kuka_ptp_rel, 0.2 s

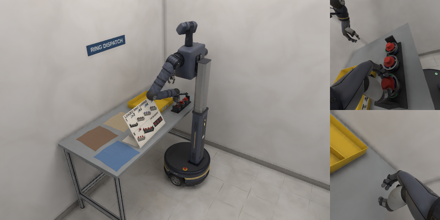R joints 28 70 -75 120 8 -47 75, 399 -280 137, 0 0 -100, 100 10 0, 26, tips 15 27 124, 24 68 125, 7 68 125, -10 40 66, -22 39 59. L joints 22 38 -110 121 -20 -54 54, 134 18 67, 0 0 -100, -47 88 0, 32, tips 15 -24 124, 24 -70 125, 6 -70 126, -10 -40 66, -21 -39 59. Torso joints 932. Base. Camera -905 1826 1246, 47 -72 -51, -84 -55 0

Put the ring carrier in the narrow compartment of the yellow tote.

R: PTP_REL {A1 -0.49, A2 1.36, A3 -0.83, A4 0.93, A5 -0.68, A6 2.94, A7 -2.36}
R: GRIP(22.5)
R: SET_thumb({thumb_x 0.1, thumb_y 0.4, thumb_z -0.2})
R: SET_middle({middle_x 0.0, middle_y -0.3, middle_z -0.2})
L: PTP_REL {A1 0.22, A2 0.15, A3 0.10, A4 1.20, A5 0.55, A6 -0.90, A7 -0.57}
